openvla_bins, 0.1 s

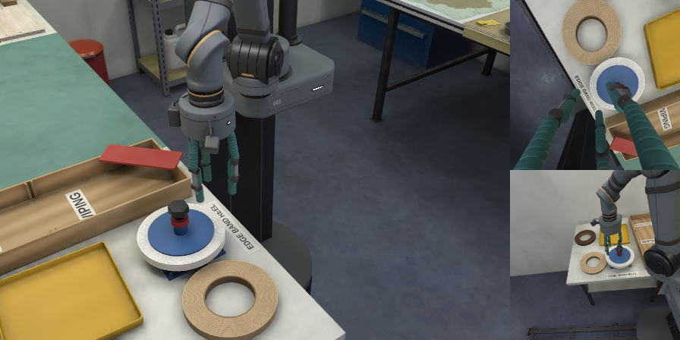R -84 32 1032, 1 80 60, -63 47 -62, 61. Base. Camera 833, 0 -80 -61

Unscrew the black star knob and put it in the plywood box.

112 129 130 128 158 151 122 128 128 128
